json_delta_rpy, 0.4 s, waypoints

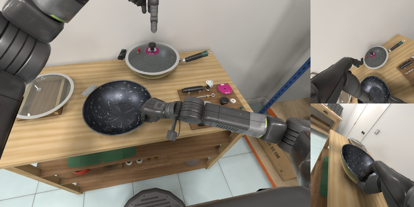R 409 -37 85, 20 28 -94, 56 76 34, 0, tips 17 40 124, 25 52 126, 7 51 124, -10 43 56, -22 42 51. L 498 -77 447, 0 0 -100, -100 0 0, 96, tips 15 12 123, 23 -106 124, 6 -106 125, -10 -40 66, -22 -39 60. Base. Head -10 52. Camera 67 -16 630, 60 -10 -79, -17 -98 0

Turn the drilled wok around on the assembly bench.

{"right": {"position": {"x": -39.8, "y": 30.9, "z": -1.8}, "rotation": {"roll": -0.1, "pitch": 0.1, "yaw": -17.1}, "thumb": {"thumb_x": 2.9, "thumb_y": 26.9, "thumb_z": -13.0}, "index": {"index_x": -5.1, "index_y": -15.2, "index_z": -6.7}, "middle": {"middle_x": -1.8, "middle_y": -10.1, "middle_z": -5.2}, "ring": {"ring_x": -0.3, "ring_y": -0.2, "ring_z": -0.1}, "little": {"little_x": 0.6, "little_y": -0.4, "little_z": 0.3}}, "left": {"position": {"x": -0.3, "y": 0.3, "z": 0.2}, "rotation": {"roll": 0.0, "pitch": -0.1, "yaw": 0.0}, "thumb": {"thumb_x": 0.0, "thumb_y": -0.3, "thumb_z": 0.1}, "index": {"index_x": -0.2, "index_y": -0.1, "index_z": -0.1}, "ring": {"ring_x": 0.0, "ring_y": -0.2, "ring_z": 0.2}, "little": {"little_x": 0.4, "little_y": -0.7, "little_z": 0.8}}, "base": {"forward": 0.0, "left": -0.1, "turn_left": 0.0}}
